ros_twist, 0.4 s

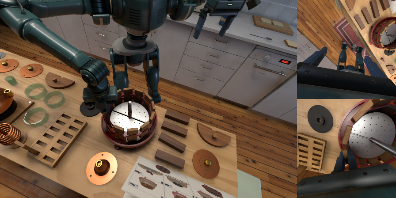R 457 -279 154, -1 0 -100, 17 99 0, 11. L 386 158 405, 0 0 -100, 0 -100 0, 110. Base. Camera 784 -262 653, -53 28 -80, 33 94 11

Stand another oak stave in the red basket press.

right_twist: {linear: {x: 0.000, y: 0.000, z: -0.017}, angular: {x: 0.00, y: 0.00, z: 0.00}}
right_gripper: {position: 0.000}
left_twist: {linear: {x: 0.000, y: 0.000, z: 0.000}, angular: {x: 0.00, y: 0.00, z: 0.00}}
left_gripper: {position: 0.110}
cmd_vel: {linear: {x: 0.000, y: 0.000}, angular: {z: 0.000}}
